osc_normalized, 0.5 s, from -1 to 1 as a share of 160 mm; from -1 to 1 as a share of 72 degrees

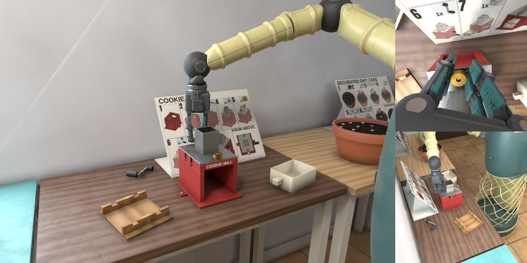R 747 -5 161, 0 1 -100, -65 -76 -1, 26. Base. Camera 57 620 469, 71 -64 -30, -67 -74 -1

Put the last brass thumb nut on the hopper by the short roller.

[-0.082, -0.026, 0.005, -0.001, 0.002, -0.716, 1.00, 0.000, 0.000, 0.000]
